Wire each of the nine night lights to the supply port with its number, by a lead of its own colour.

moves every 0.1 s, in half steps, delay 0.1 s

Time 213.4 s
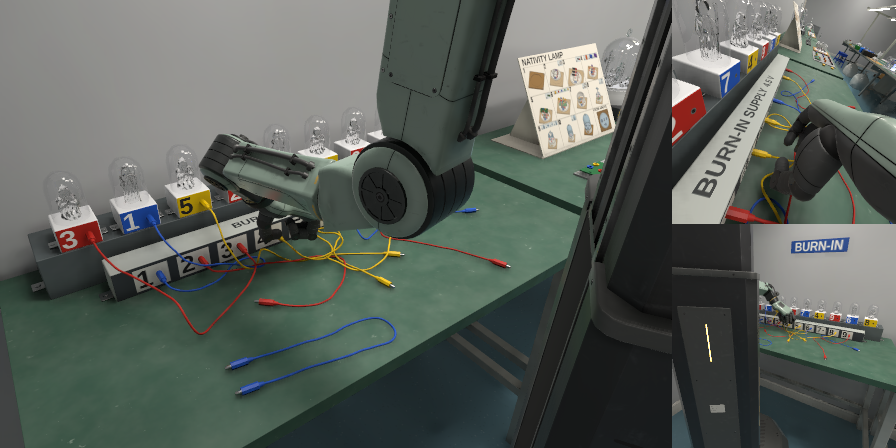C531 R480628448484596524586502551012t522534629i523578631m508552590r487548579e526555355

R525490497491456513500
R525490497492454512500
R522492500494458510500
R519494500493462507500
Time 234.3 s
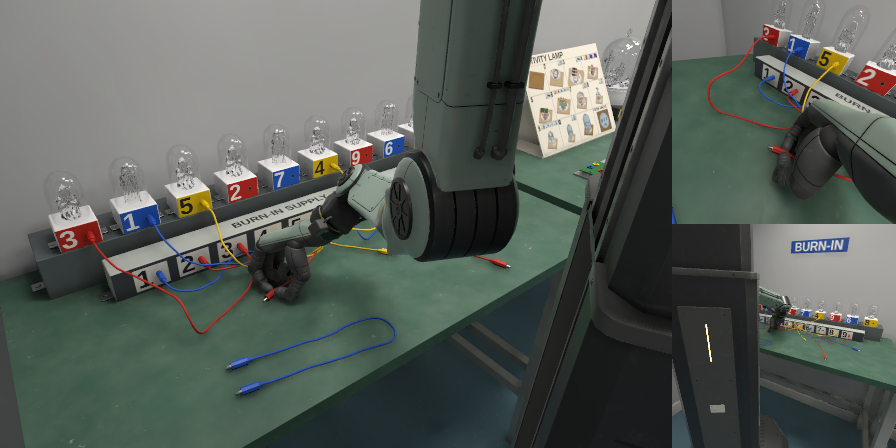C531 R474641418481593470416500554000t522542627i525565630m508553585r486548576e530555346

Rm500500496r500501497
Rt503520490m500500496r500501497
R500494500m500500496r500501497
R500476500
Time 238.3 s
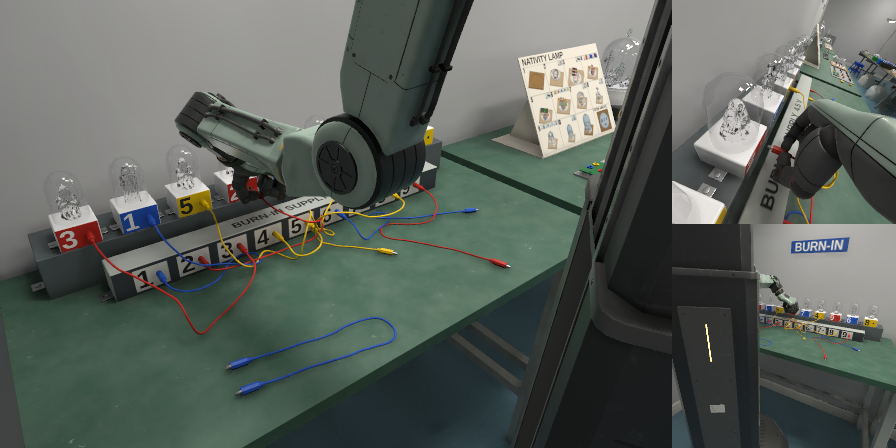C531 R464616464483595525582500557000t522543629i525565631m508554575r486552567e512552369

Rm500500501r500499500
Rt502510495r500500501
R499500502
R496498507495498497500
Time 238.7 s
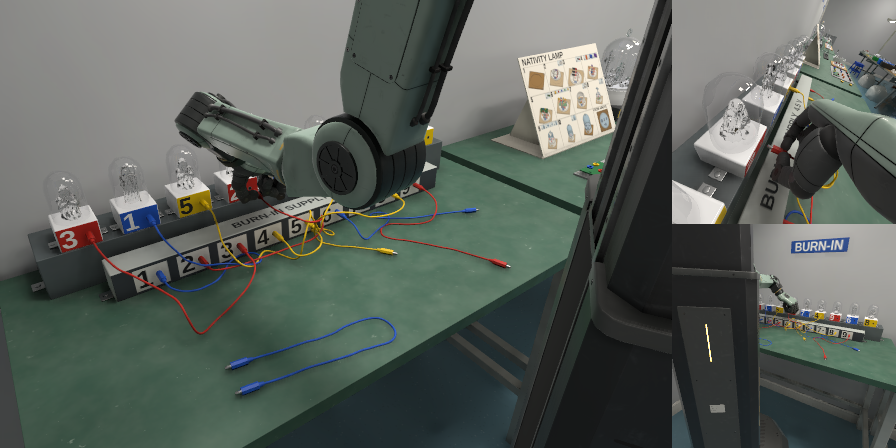C531 R464616464483595525582500557000t523542629i525565631m508554575r486552567e512552369

R492496512493498496500
R489498514494500498500
R491502511498502499500
R492500509500504500500
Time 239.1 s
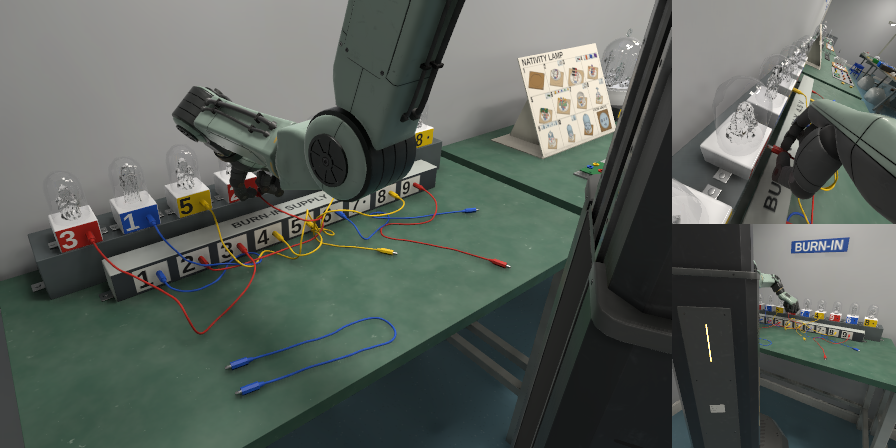C531 R462615466485597521581500558000t523542629i525565631m508554576r486552567e509551372

R493498507500506500500
Rt503512494i502489494
Rt503514493i502487492
Rt504516492i502485491
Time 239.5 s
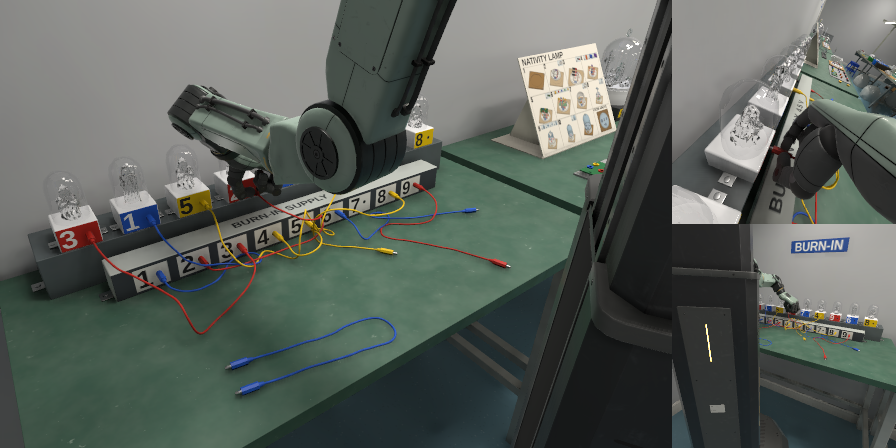C531 R462615467486597522583500555000t522542629i526565631m508554576r486552567e507550374

Rt504518491i501483489
Rt504520489i501481487
Rt505521488i503481487
Rt505522487i504480486
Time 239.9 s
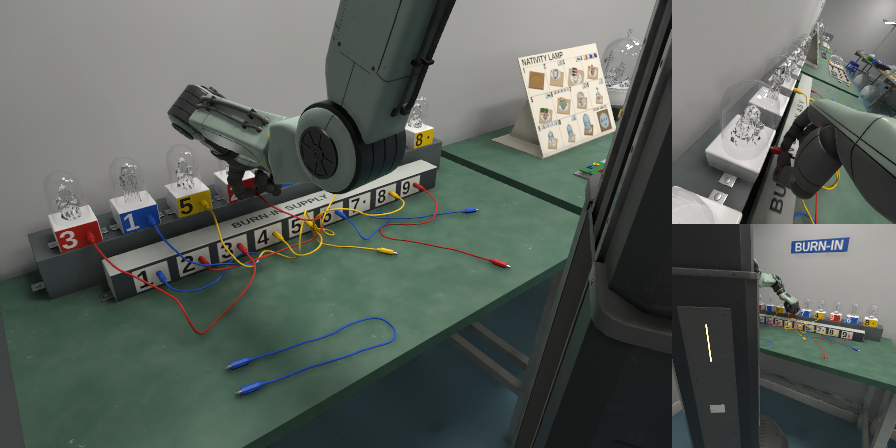C531 R462615467486597522583500555000t522543629i525565631m508554576r486552567e507550374

Rt505524486i504478485
Ri505478484
R496500507t506524485
R492500509500502500500
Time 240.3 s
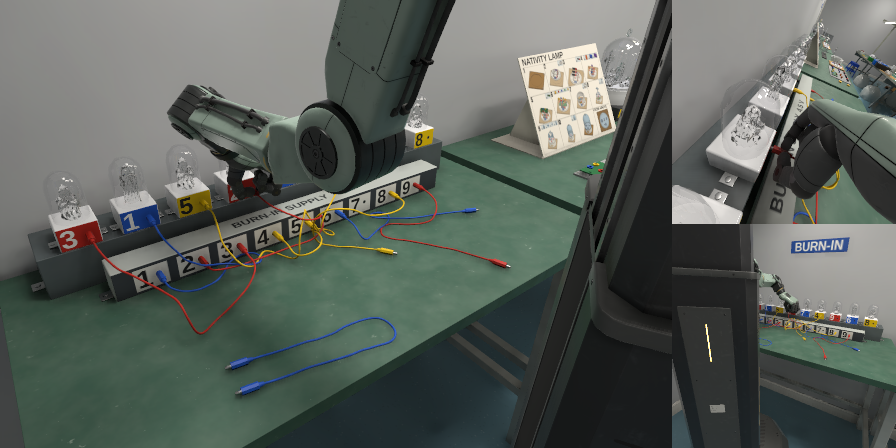C531 R461615467486597522583500555000t522543629i525565631m508554576r486552567e507550374

R490498512
R487498516498502499500
R485498519
R485498519498502499500
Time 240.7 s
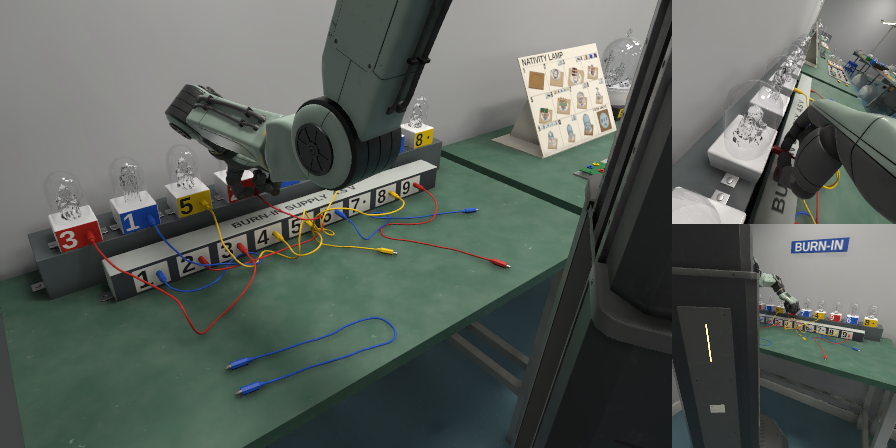C531 R460615468487597521584500554000t522543628i525565631m508554576r486552567e505549377

R487496516
R487494513t504523486
hold
R487494513
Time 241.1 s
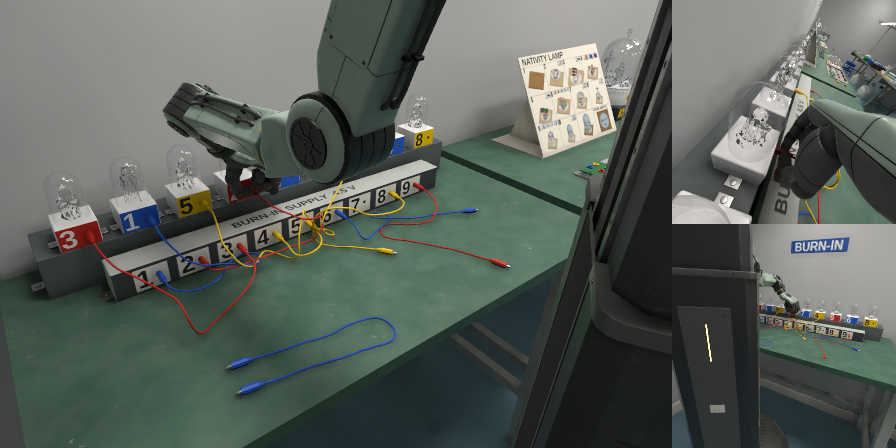C531 R460615468488597520584500554000t521543628i525566631m508554576r486552567e504549377

hold
hold
R493498507
R498500503t504518490i504482488
R499500502t501506497i501493497
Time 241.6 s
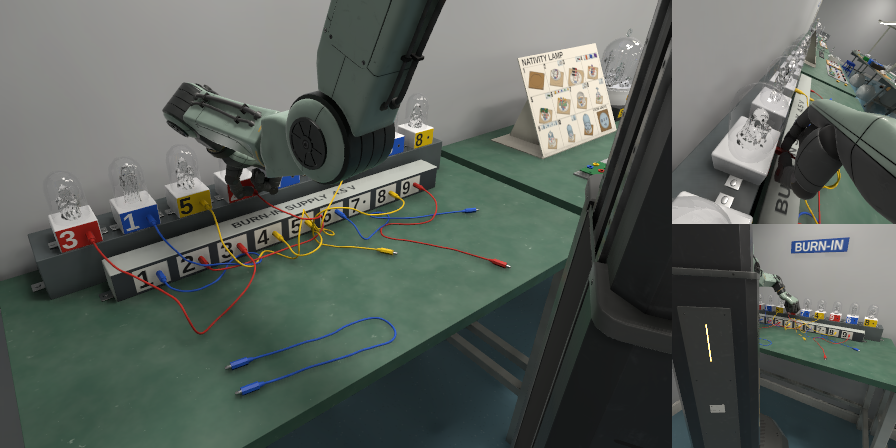C531 R460615468487597521585500553000t520543628i525566631m508554576r486552567e504549377

R499500502498500499500t499500500i500500501
Rt500499500i500501500
hold
Rt501499499i500501499
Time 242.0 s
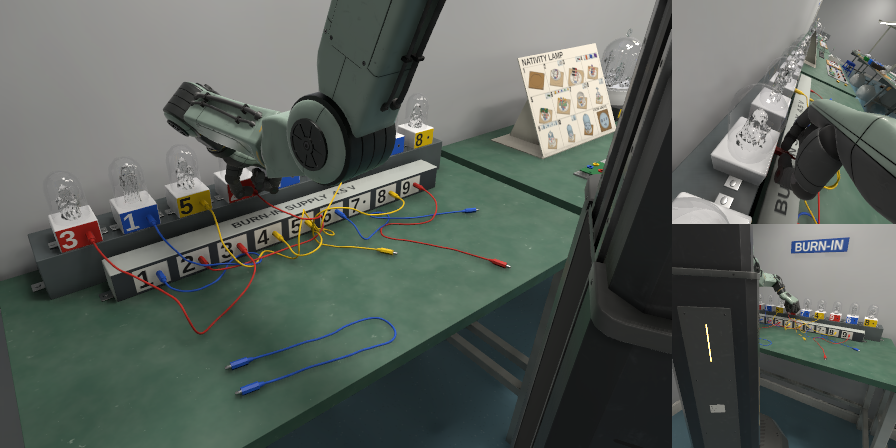C531 R460615468487597520585500553000t520542629i524567632m508554576r486552567e504549377

Rt501497500i500503500
Rt501493500i499508499m500499504r500498503
Rt501491501i498512499m500498508r500499506
Rt501495500i499508499m500498509r500499506
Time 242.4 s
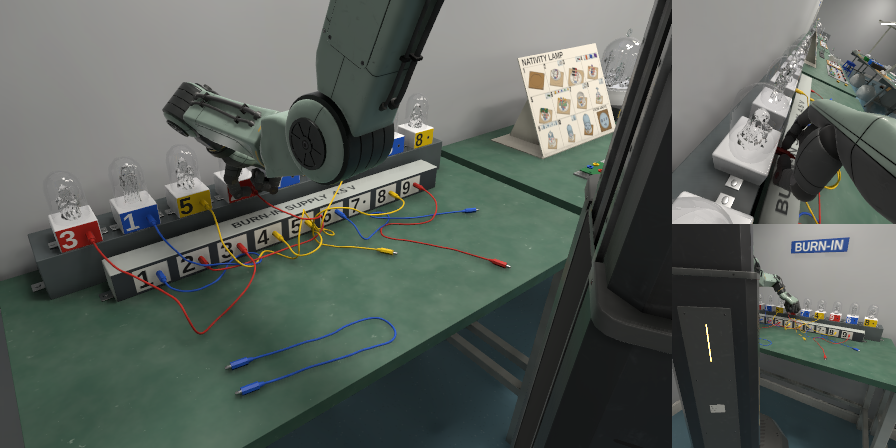C531 R460616469487597520584500554006t521538628i524571631m508554577r486552568e504549377

Rt501499500i500503500m500500507r500499507
Rt501502500m500500505r500499505
R500498500i500499500m500500504r500498505
R504490493
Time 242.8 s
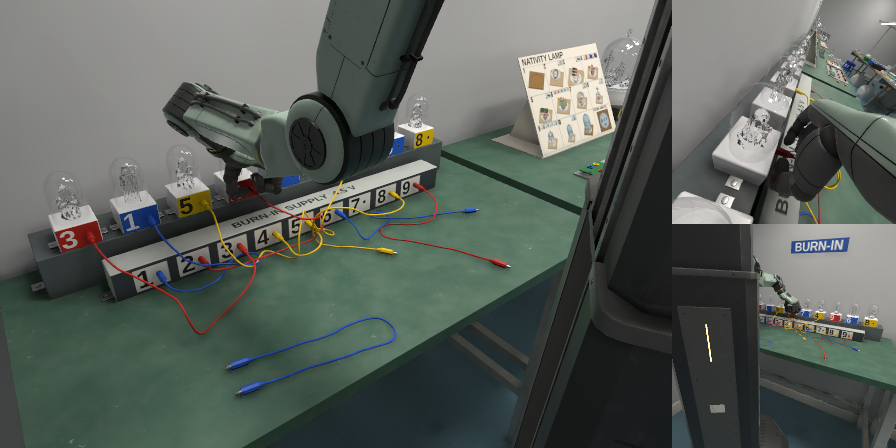C531 R460615469488597520584500553013t522534629i523579631m508552588r486550577e504549377

R510480485
R518476476
R521478471
R520484472
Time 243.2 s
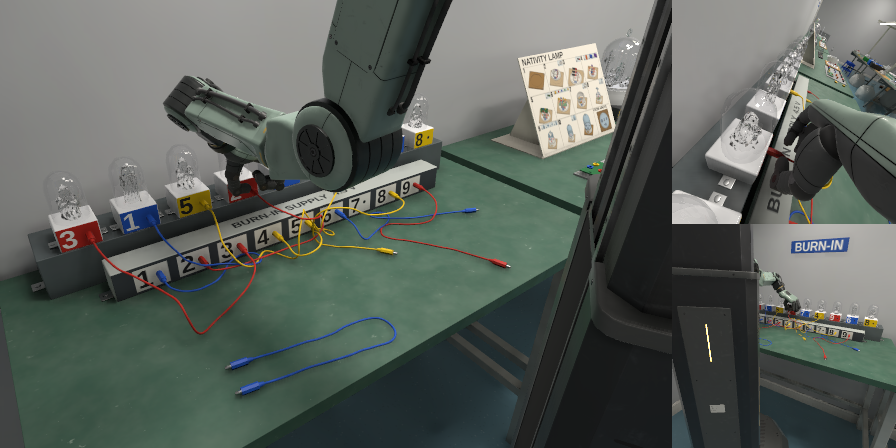C531 R463611465487597520584500554012t522535629i523578630m508552589r486548579e509551372

R517488478
R509494489
hold
hold
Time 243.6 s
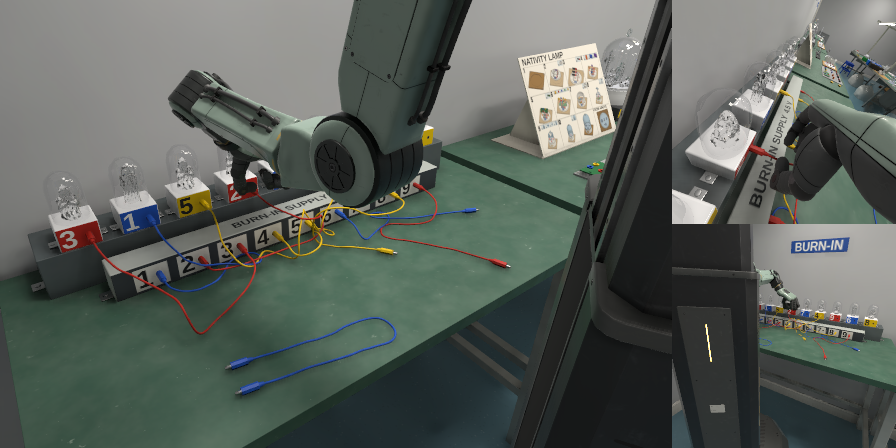C531 R466609461487597520584500554012t522535629i523578630m508552589r486548579e511552369

hold
R513486501500498500500
R532472506500494500500
R555462511500480500500
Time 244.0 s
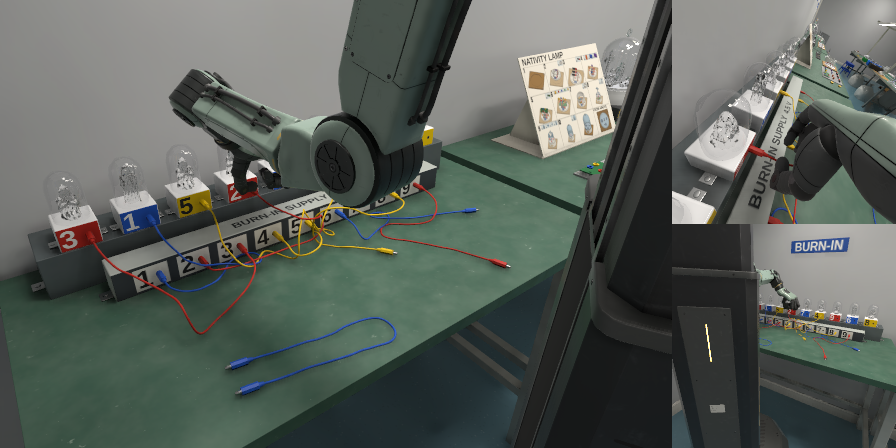C531 R467608461487597520584500554012t522535629i523578630m508552589r486548579e512552369

R571458515500466500500
R570462514502456501500
R561472513502452501500
R553480513502452501500
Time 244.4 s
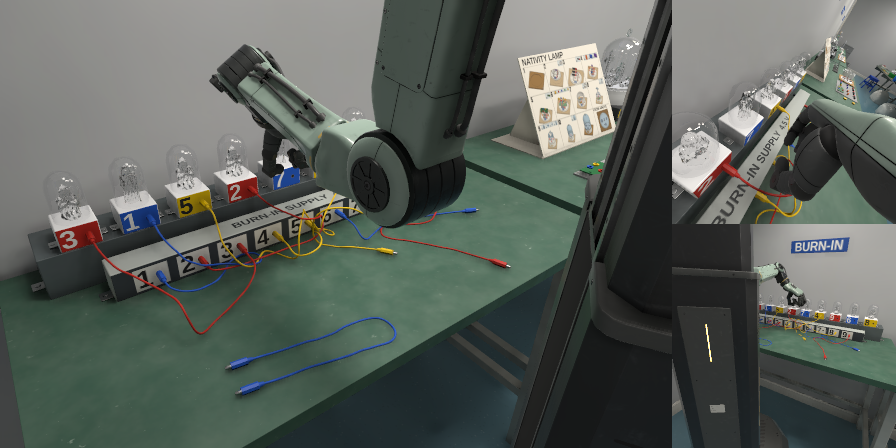C531 R480599464482597516569500572012t522535629i523578630m508552589r486548579e523554361

R549486513502454501500
R546488510503458499500
R546492510501458498500
R544498509500458500500
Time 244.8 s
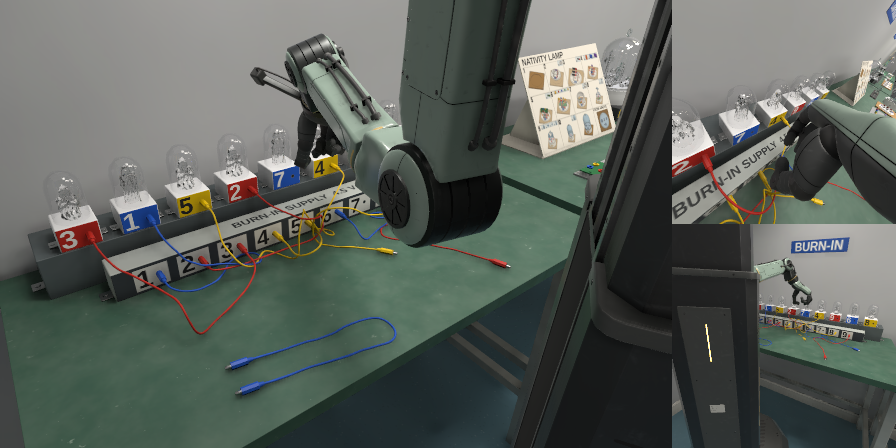C531 R493595466477597508536500593012t522535629i523578630m508552589r486548579e529555352

R543500511502460501500
R543502511502460501500
R543508511500460500500
R543512511500460500500
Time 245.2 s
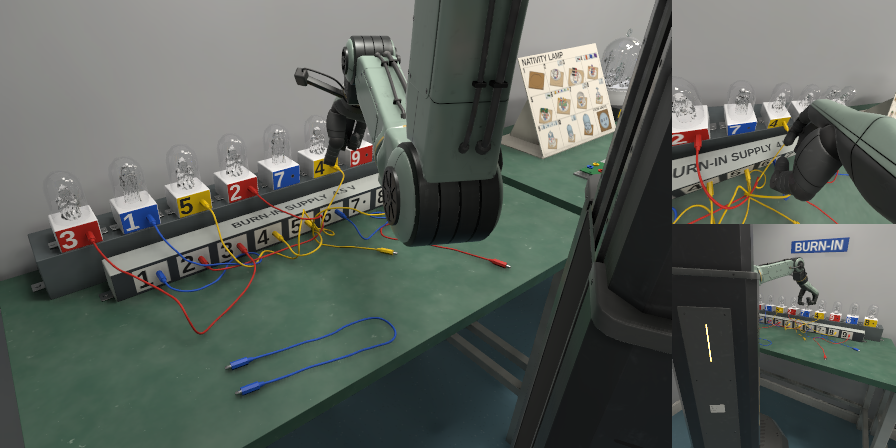C531 R501595468475597502508500600012t522535629i523578630m508552589r486548579e529555352

R545516512500458500500
R548520514500454500500
R551528514500454500500
R555548514500456500500
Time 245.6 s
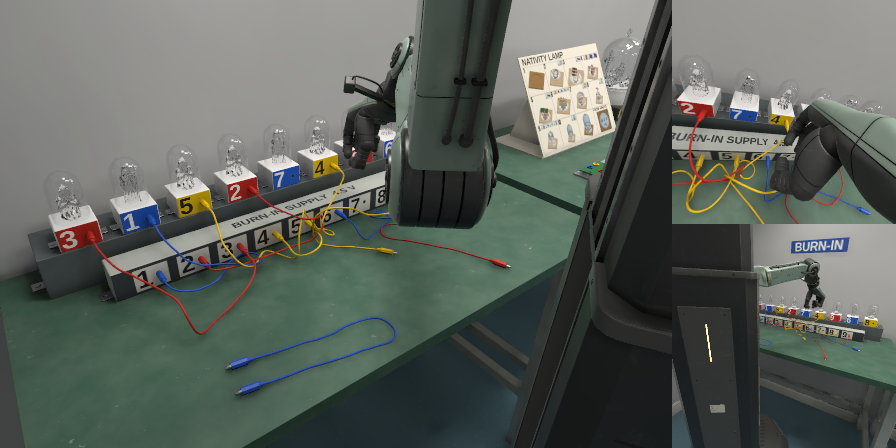C531 R513600471475597493471500596012t522535629i523578630m508552589r486548579e530554364

R558568513500462500500
R550580511500474500500
R538582508501488498500
R526568505
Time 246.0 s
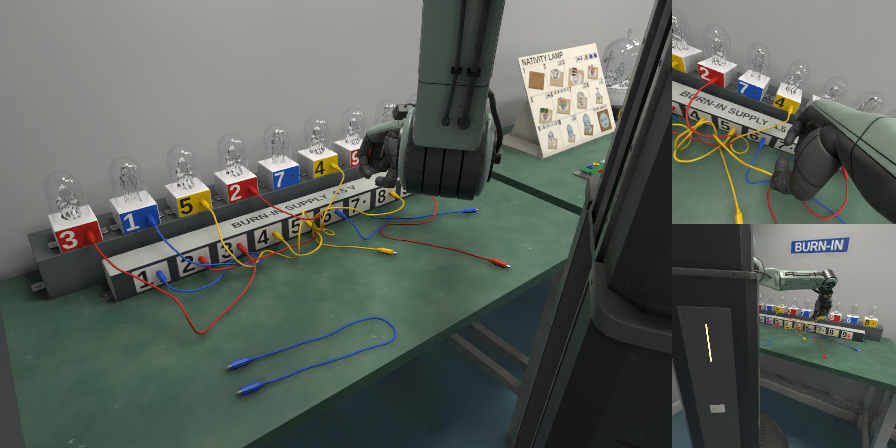C531 R524615474477596486449500586012t522535629i523578630m508552589r486548579e535552376

R515548503
R507524500
R503508499
hold
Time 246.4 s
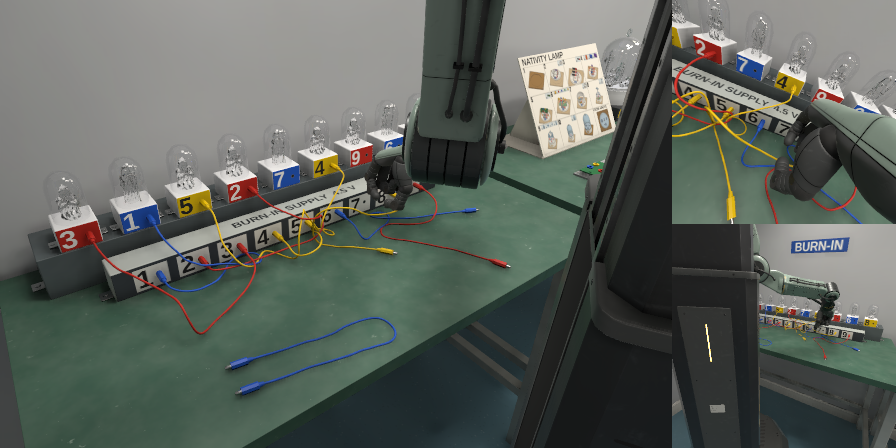C531 R527624474477596487448500586012t522535629i523578630m508552589r486548579e536551378

hold
hold
hold
R489486491
R480472480t500499500
